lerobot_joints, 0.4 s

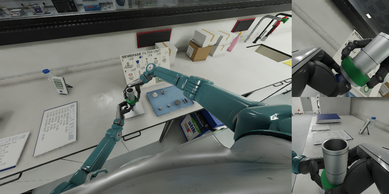R joints 60 19 -65 48 113 -69 -33, 486 -62 154, -53 35 -77, 55 83 0, 62, tips 15 7 124, 21 84 125, 4 84 125. L joints 12 4 -42 67 33 18 68, 480 -55 112, 37 -93 -2, -93 -37 -1, 10, tips 15 -29 124, 15 -63 126, 7 -45 65. Torso joints 503. Base. Camera 92 -25 653, 59 -20 -78, -33 -95 0
{"right_j1.pos": 59.8, "right_j2.pos": 19.3, "right_j3.pos": -65.2, "right_j4.pos": 47.8, "right_j5.pos": 112.6, "right_j6.pos": -69.2, "right_j7.pos": -33.3, "right_grip.pos": 65, "right_thumb_x.pos": 15.3, "right_thumb_y.pos": 6.7, "right_thumb_z.pos": 124.4, "right_index_x.pos": 21.2, "right_index_y.pos": 83.8, "right_index_z.pos": 125.4, "right_middle_x.pos": 3.9, "right_middle_y.pos": 83.9, "right_middle_z.pos": 125.3, "left_j1.pos": 11.8, "left_j2.pos": 3.8, "left_j3.pos": -41.7, "left_j4.pos": 67.2, "left_j5.pos": 32.6, "left_j6.pos": 17.5, "left_j7.pos": 67.5, "left_grip.pos": 10, "left_thumb_x.pos": 15.3, "left_thumb_y.pos": -28.9, "left_thumb_z.pos": 124.0, "left_index_x.pos": 15.5, "left_index_y.pos": -63.2, "left_index_z.pos": 125.7, "left_middle_x.pos": 6.8, "left_middle_y.pos": -44.7, "left_middle_z.pos": 65.1, "t1.pos": 502.8, "forward.pos": 0.0, "left.pos": 0.0, "turn_left.pos": 0.0}

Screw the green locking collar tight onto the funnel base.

{"right_j1.pos": 53.0, "right_j2.pos": 34.2, "right_j3.pos": -68.4, "right_j4.pos": 77.4, "right_j5.pos": 99.1, "right_j6.pos": -42.0, "right_j7.pos": 1.4, "right_grip.pos": 49, "right_thumb_x.pos": 16.2, "right_thumb_y.pos": 21.4, "right_thumb_z.pos": 123.2, "right_index_x.pos": 21.0, "right_index_y.pos": 74.0, "right_index_z.pos": 124.2, "right_middle_x.pos": 4.0, "right_middle_y.pos": 79.2, "right_middle_z.pos": 124.4, "left_j1.pos": 11.8, "left_j2.pos": 3.8, "left_j3.pos": -41.7, "left_j4.pos": 67.2, "left_j5.pos": 32.6, "left_j6.pos": 17.5, "left_j7.pos": 67.5, "left_grip.pos": 0, "left_thumb_x.pos": 16.3, "left_thumb_y.pos": -35.2, "left_thumb_z.pos": 123.3, "left_index_x.pos": 16.4, "left_index_y.pos": -55.1, "left_index_z.pos": 123.6, "left_middle_x.pos": 6.7, "left_middle_y.pos": -44.8, "left_middle_z.pos": 64.5, "t1.pos": 502.7, "forward.pos": 0.0, "left.pos": 0.0, "turn_left.pos": 0.0}
